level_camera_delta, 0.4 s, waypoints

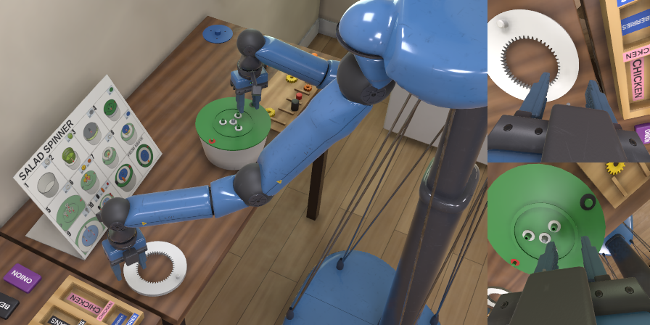R 16 1290 1396, -3 100 0, 92 2 38, 38. L -284 1402 914, 0 100 0, -86 0 -51, 56. Base. Camera 1458, 0 74 67, 100 0 0

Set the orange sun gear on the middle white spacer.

R600532628499551497500 L501499500500500500500 B500500500
